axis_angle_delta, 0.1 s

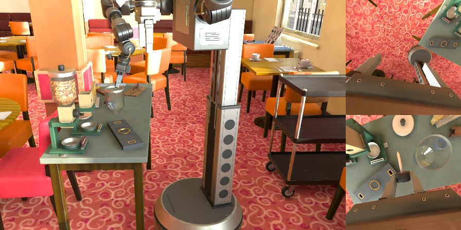R 445 -142 215, 25 -8 -96, -28 -96 0, 35. L 406 489 516, 0 0 -100, 0 -100 0, 110. Base. Camera 583 1456 668, -25 -89 -37, -96 27 1

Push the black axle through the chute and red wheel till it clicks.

right position: 1.6 5.4 -1.5; rotation: -0.01 0.00 1.00 2.0; gripper: 0.1
left position: 0.0 0.0 0.0
base: 0.0 0.0 0.0
